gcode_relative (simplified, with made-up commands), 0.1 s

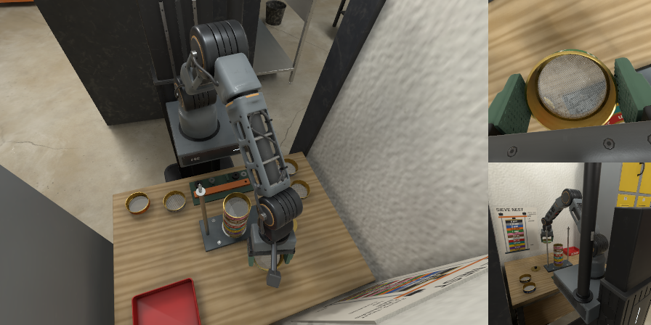R 597 57 202, 28 -7 -96, -26 -97 0, 81. Base. Camera 689 -90 807, -52 25 -82, 33 94 8

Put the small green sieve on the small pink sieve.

G91 G1 X-18.4 Y-8.1 Z8.9 A-0.1 B-0.7 C2.5 S71.0
